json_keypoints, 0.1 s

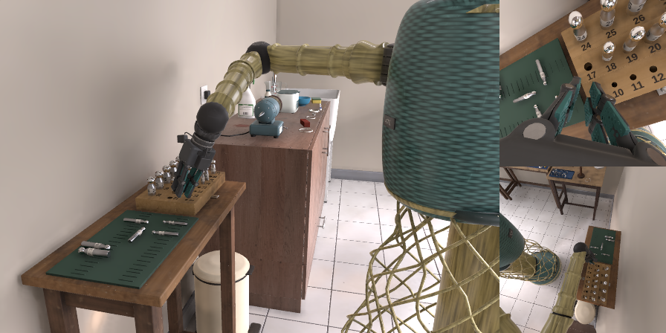R 722 -180 83, 40 -10 -91, -81 -51 -30, 19. Camera 631 942 510, -9 -95 -31, -100 9 0
{"arm": {"points": [673.7, -167.3, 192.5, 738.0, -170.0, 89.4, 706.5, -189.6, 77.6]}}

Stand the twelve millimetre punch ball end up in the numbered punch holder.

{"arm": {"points": [700.0, -153.8, 195.6, 755.4, -155.1, 87.4, 720.9, -170.0, 77.0]}}
